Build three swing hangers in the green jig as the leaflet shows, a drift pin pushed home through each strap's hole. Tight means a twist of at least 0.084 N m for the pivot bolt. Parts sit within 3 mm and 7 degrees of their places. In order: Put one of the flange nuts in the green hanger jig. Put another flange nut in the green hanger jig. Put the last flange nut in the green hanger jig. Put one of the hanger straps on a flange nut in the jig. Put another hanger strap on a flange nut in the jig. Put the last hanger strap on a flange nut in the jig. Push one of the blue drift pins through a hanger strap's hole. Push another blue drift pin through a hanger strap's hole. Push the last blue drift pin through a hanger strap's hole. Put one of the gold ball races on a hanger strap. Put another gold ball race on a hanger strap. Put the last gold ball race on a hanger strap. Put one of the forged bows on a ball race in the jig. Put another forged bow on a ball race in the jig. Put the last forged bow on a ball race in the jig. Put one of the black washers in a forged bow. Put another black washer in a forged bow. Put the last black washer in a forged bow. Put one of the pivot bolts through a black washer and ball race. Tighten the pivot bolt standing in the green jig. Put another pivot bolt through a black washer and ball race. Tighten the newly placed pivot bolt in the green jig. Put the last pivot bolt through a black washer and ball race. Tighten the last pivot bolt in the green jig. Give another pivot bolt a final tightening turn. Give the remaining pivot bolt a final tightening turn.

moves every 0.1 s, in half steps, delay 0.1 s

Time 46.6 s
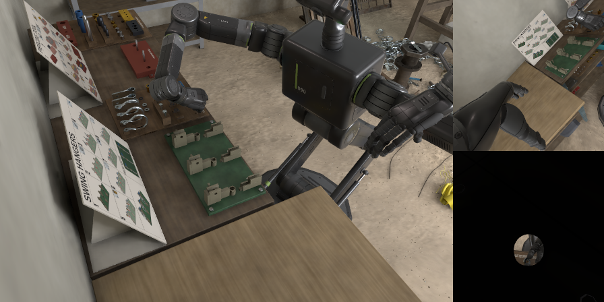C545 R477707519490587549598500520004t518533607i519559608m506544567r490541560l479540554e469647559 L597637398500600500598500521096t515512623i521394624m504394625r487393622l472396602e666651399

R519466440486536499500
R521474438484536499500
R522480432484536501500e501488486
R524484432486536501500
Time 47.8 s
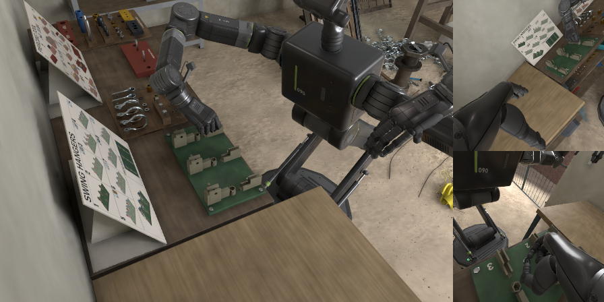C545 R492699473511597519585501447004t518533607i519559608m506544567r490541560l479540554e469643551 L597637397500600500598500521096t515512623i521394624m504394625r487393622l472396602e665652399

R529514423487536509500
R529516419487536511500
R529520419487536511500e508482459
R531524419489536511500e514472451
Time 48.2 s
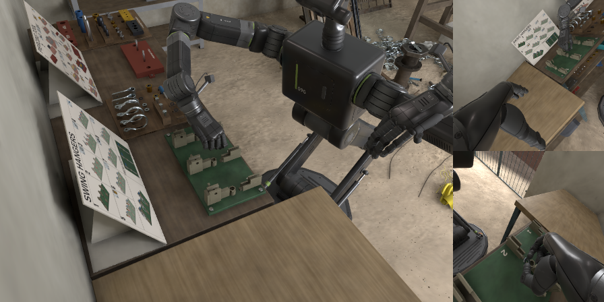C545 R498702456508599509569501427004t518533607i519559608m506544567r490541560l479540554e470641544 L597637397500600500598500521096t515512623i521394624m504394625r487393622l472396602e666651399

R529530423489534513500
R528534429491532513500
R521534446493524511500
R515530465495518506500
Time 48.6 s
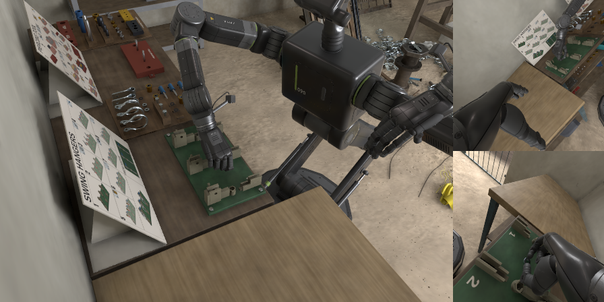C545 R504708440502600502550501413004t518533607i519559608m506544567r490541560l479540554e474635533 L597637397500600500598500521096t515512623i521394624m504394625r487393622l472396602e665651399

R507522483
R502516496
R500514502e503500492
R500514504
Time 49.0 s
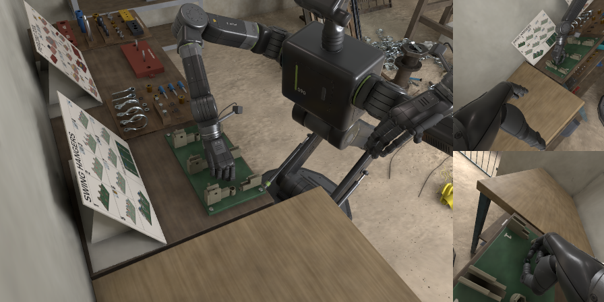C545 R505713436500600500545500411004t518533607i519559608m506544567r490541560l479540554e476634527 L597637398500600500598500521096t515512623i521394624m504394625r487393622l472396602e665651399

hold
hold
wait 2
Ri500497498m500500499
Rt500501500i500499500
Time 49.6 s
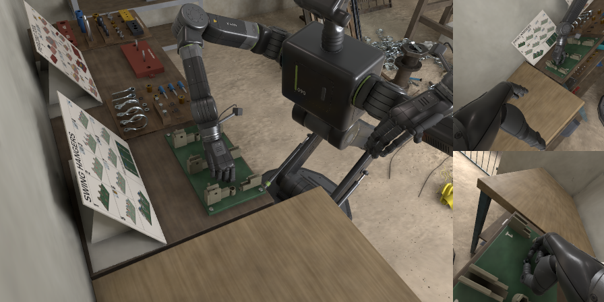C545 R505714437500600500545500411004t518533607i519559608m506544567r490541560l479540554e476634526 L597637398500600500598500521096t515512623i521394624m504394625r487393622l472396602e665652399

Rt500499500i500501500m500500501
Rt500498500i500501500m500500501
Rt500497501i500502500
Rt500497501i500503500
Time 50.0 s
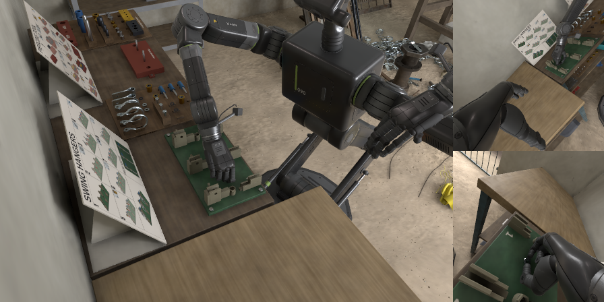C545 R505714437500600500545500411005t518531606i518560608m506544568r490541560l479540554e476634526 L597637397500600500598500521096t515512623i521394624m504394625r487393622l472396602e665652399

Rt500494501i500507500m500500501r500500501l500500501
Rt500496499i499507500m500500504r500500502l500499502
Rm500500505r500500503l500499504
Rt499500499m500500505r500501503l500499504
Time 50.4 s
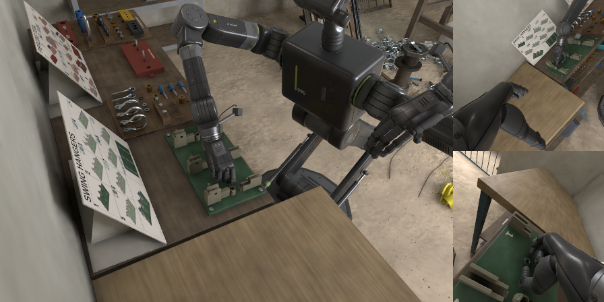C545 R505714437500600500545500411014t518526607i518567608m506543570r490541561l479540555e476634526 L597637398500600500598500521096t515512623i521394624m504394625r487393622l472396602e665652399

Rr500500502
Rr500500502l500500502
hold
Rr500500502
Rr500499501
Rr500499501
R500490502
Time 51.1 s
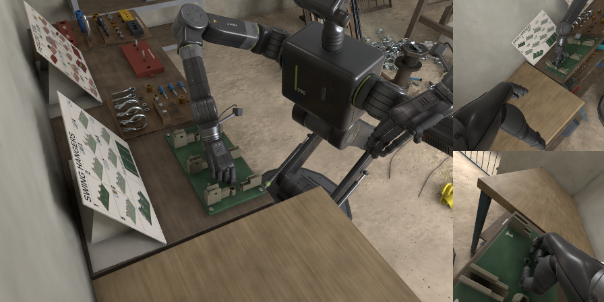C545 R505714437500600500545500411015t517526606i517568608m506543574r490540566l478539559e476634526 L597637398500600500598500521096t515512623i521394624m504394625r487393622l472396602e665652399

R500478502500498500500
R500470502500490500500
R498474502500480500500
R498482500500472500500
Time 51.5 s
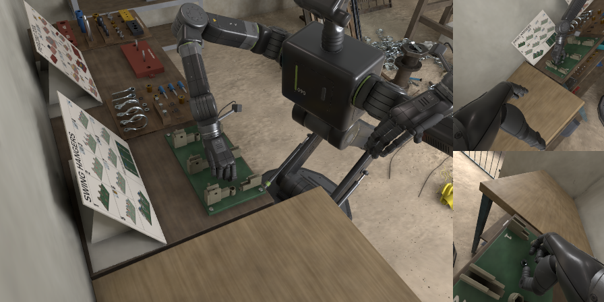C545 R505710437500600500549500413015t517526606i517568608m506543574r490540566l478539559e476634527 L598637398500600500598500521096t515512623i521394624m504394625r487393622l472396602e665652399

R500482500500468500500
R500478500500466500500
R500478500500464500500e499522486
R500480500500466500500e502518480
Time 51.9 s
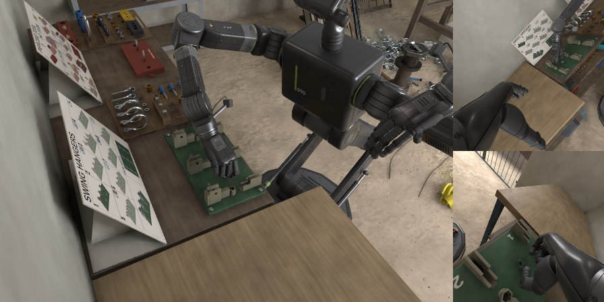C545 R505707436500600500568501426015t517526606i517568608m506543574r490540566l478539559e474640527 L597637397500600500598500521096t515512623i521394624m504394625r487393622l472396602e665652399

R500482500500468500500e504514478
R500486500500474498500
R500490500500480500500
R500494502500488500500
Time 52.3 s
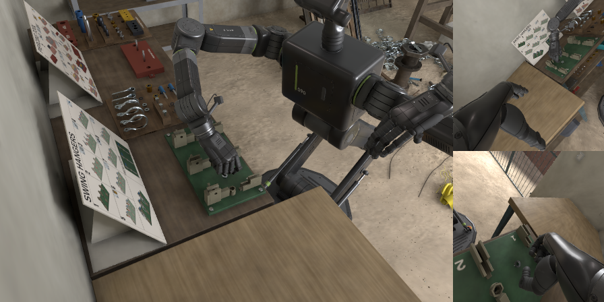C545 R504704436500600500581500442015t517526606i517568608m506543574r490540566l478539559e474644523 L597637397500600500598500521096t515512623i521394624m504394625r487393622l472396602e665651399

hold
hold
hold
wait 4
R503516506
